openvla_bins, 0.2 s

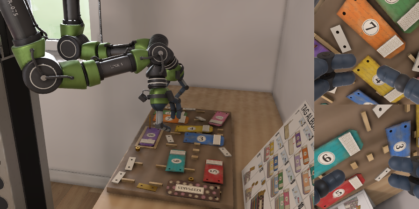R 53 66 1056, 38 78 50, 40 -62 67, 49, tips 0 -33 131, 12 33 133, -12 32 132. L 62 -19 1284, -2 93 38, 90 -15 42, 23, tips 0 20 129, 12 -20 130, -12 -20 130. Base. Camera 583, 1 -93 -37

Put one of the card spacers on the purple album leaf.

141 142 94 96 60 118 102 128 128 128 128 128 128 128 128 128 123 165 93 128 150 137 21 128 121 123 128 134 125 128 134 125 128 128 128
